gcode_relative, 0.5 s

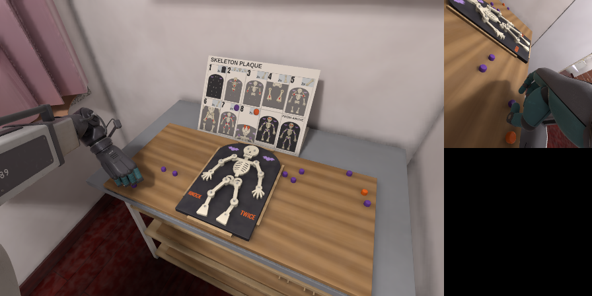R 425 274 799, 0 -1 -100, 17 -99 1, 9, tips 18 28 104, 18 67 105, 6 36 87, -8 31 79, -18 32 70. Base. Camera 297 -323 1382, 49 57 -66, 72 -69 -6

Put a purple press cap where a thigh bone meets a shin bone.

G91 G1 X-1.7 Y1.9 Z-6.9 A-0.6 B0.0 C0.5 S8.9
